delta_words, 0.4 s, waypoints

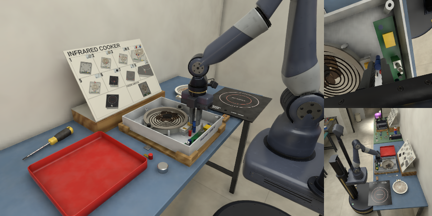R 129 404 683, 1 100 0, 78 -1 -63, 15. Base. Camera 466, 0 45 89, 100 0 0

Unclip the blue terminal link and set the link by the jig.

R right 14 up 41 away 28 cw 1 close 15 B500500500
